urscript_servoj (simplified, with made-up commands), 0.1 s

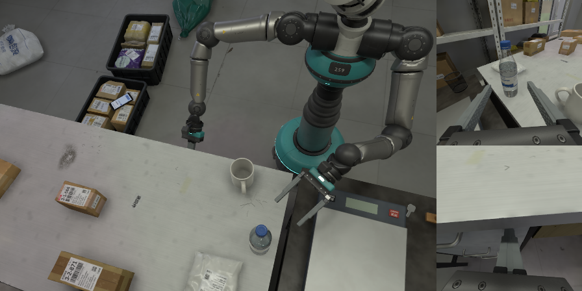R joints 36 84 -82 88 -21 -5 -61, 411 -479 134, 72 -2 -69, -13 -99 -11, 0. L joints 41 13 -38 99 -157 53 14, 576 -61 372, 77 -53 -34, -57 -82 0, 80. Torso joints 167. Camera 862 -103 1274, -43 -22 -88, -30 95 -9
right: servoj([0.6274, 1.4588, -1.4234, 1.5277, -0.3597, -0.0893, -1.0567])
right: rq_move(255)
left: servoj([0.7089, 0.2229, -0.6658, 1.7311, -2.7341, 0.9202, 0.2413])
left: rq_move(1)
set_torso([0.167])

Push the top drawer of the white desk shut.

right: servoj([0.7098, 1.4339, -1.4913, 1.5036, -0.3021, -0.0838, -1.1108])
left: servoj([0.7100, 0.2227, -0.6662, 1.7237, -2.7308, 0.9146, 0.2384])
